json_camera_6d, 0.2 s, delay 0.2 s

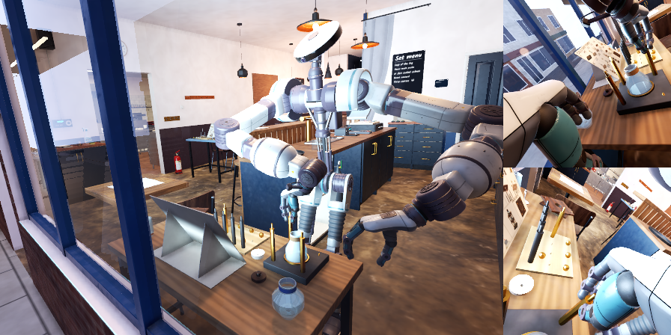R 164 210 1108, 4 96 26, -39 -22 89, 5, tips 21 44 153, 34 71 154, 9 68 153. L 338 261 785, -20 94 27, 96 25 -14, 68, tips 21 -14 153, 34 -102 155, 9 -102 154. Base. Camera 1338, -6 -97 -22
{"right": {"position": [0.164, 0.210, 1.108], "rotation": [-0.919, 0.137, -0.370, -0.393, -0.224, 0.892], "gripper": 0.005, "thumb": [0.021, 0.044, 0.153], "index": [0.034, 0.071, 0.154], "middle": [0.009, 0.068, 0.153]}, "left": {"position": [0.338, 0.261, 0.785], "rotation": [0.197, -0.231, 0.953, 0.959, 0.245, -0.139], "gripper": 0.068, "thumb": [0.021, -0.014, 0.153], "index": [0.034, -0.102, 0.155], "middle": [0.009, -0.102, 0.154]}, "base": [0.000, 0.000, 0.000]}

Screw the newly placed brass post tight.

{"right": {"position": [0.162, 0.212, 1.109], "rotation": [-0.913, -0.041, 0.406, 0.401, -0.268, 0.876], "gripper": 0.000, "thumb": [0.025, 0.073, 0.141], "index": [0.031, 0.057, 0.149], "middle": [0.008, 0.056, 0.148]}, "left": {"position": [0.338, 0.260, 0.786], "rotation": [0.198, -0.231, 0.953, 0.959, 0.245, -0.140], "gripper": 0.068, "thumb": [0.021, -0.014, 0.153], "index": [0.034, -0.102, 0.155], "middle": [0.009, -0.102, 0.154]}, "base": [0.000, 0.000, 0.000]}
